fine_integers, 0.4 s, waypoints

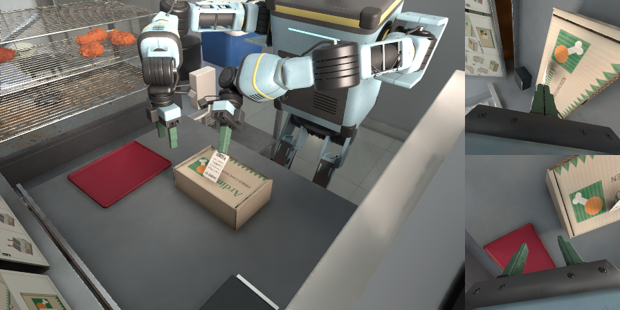R 566 -193 136, 0 0 -100, 18 98 0, 60. L 507 -24 151, 67 41 -62, -68 0 -74, 0. Base. Camera 979 409 630, -60 -51 -61, -66 75 3
56574,-19290,13564,2791,31265,8,5971,50681,-2385,15092,-17416,14411,-3611,11,0,0,0

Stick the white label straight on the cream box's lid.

56620,-19248,13598,2793,31257,8,5971,49074,-3696,11751,-17424,14415,-3615,0,6,1,1
